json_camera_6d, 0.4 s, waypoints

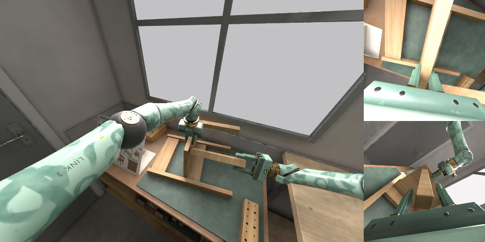R 250 184 549, -96 -17 24, 9 -95 -31, 57. L 43 107 639, 0 79 61, 96 17 -23, 20. Base. Head 3 36. Camera 736, 0 -81 -59
{"right": {"position": [0.250, 0.184, 0.549], "rotation": [-0.276, 0.278, -0.920, 0.092, -0.945, -0.313], "gripper": 0.057}, "left": {"position": [0.043, 0.107, 0.639], "rotation": [0.287, -0.585, 0.759, 0.958, 0.173, -0.228], "gripper": 0.020}, "base": [0.000, 0.000, 0.000], "head": [0.059, 0.635]}

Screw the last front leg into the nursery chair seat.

{"right": {"position": [0.250, 0.183, 0.549], "rotation": [-0.252, 0.091, -0.963, 0.146, -0.981, -0.130], "gripper": 0.022}, "left": {"position": [0.043, 0.107, 0.640], "rotation": [0.290, -0.584, 0.758, 0.957, 0.177, -0.229], "gripper": 0.000}, "base": [0.000, 0.000, 0.000], "head": [0.059, 0.635]}
